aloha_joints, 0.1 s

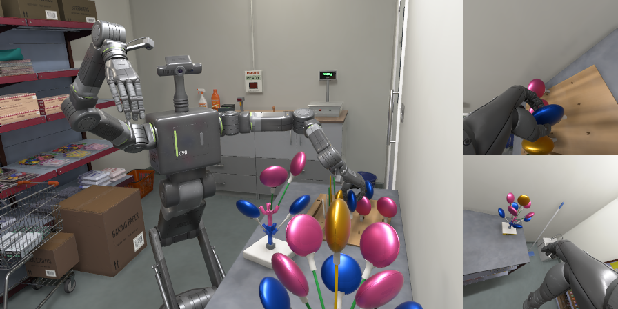R joints 126 41 -74 62 -98 103 -160, 519 -321 1408, -1 0 -100, 100 0 -1, 96, tips 15 -12 123, 21 106 124, 4 106 125, -13 107 122, -28 104 102. L joints 92 57 -108 82 54 -88 82, 492 505 951, -29 17 -94, -53 -85 1, 28, tips 16 -24 126, 21 -68 126, 5 -67 124, -10 -40 66, -22 -39 60. Torso joints 347. Base. Camera 1467 -534 1547, -85 44 -28, 47 88 -6
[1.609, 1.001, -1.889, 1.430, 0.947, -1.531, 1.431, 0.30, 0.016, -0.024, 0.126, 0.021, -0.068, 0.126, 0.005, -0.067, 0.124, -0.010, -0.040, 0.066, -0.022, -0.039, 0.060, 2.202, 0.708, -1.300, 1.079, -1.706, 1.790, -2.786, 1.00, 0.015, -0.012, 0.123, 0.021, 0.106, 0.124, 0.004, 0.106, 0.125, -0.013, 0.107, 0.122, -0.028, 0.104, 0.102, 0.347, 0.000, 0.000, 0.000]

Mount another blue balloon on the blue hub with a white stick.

[1.698, 1.128, -1.872, 1.681, 0.942, -1.618, 1.391, 0.14, 0.016, -0.040, 0.123, 0.021, -0.060, 0.124, 0.005, -0.062, 0.122, -0.010, -0.040, 0.065, -0.021, -0.039, 0.059, 2.193, 0.715, -1.300, 1.092, -1.706, 1.784, -2.780, 1.00, 0.015, -0.012, 0.123, 0.021, 0.106, 0.124, 0.004, 0.106, 0.125, -0.013, 0.107, 0.122, -0.028, 0.104, 0.102, 0.350, 0.000, 0.000, 0.000]
